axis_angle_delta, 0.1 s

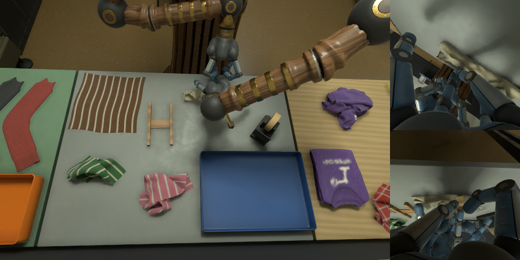R 354 30 57, 45 -1 -89, 61 73 30, 15, tips 0 0 179, 34 0 132, 0 34 132, -34 0 132. L 415 47 59, -65 27 -71, 65 -26 -71, 0, tips 0 12 184, 120 0 175, -3 -4 181, -121 0 175. Base. Camera 890 -125 800, -37 7 -93, 1 100 7

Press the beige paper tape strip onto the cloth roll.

right position: 0.6 0.6 -0.5; gripper: 1.5; thumb: 0.0 0.1 0.0; index: 0.0 0.0 0.0; middle: 0.0 0.0 0.0; ring: 0.1 -0.1 0.0
left position: -0.1 0.0 0.0; thumb: 0.0 -1.5 -0.7; index: -0.1 0.0 0.0; middle: 0.3 1.2 -0.6; ring: 0.0 0.0 0.0
base: 0.0 0.0 0.0
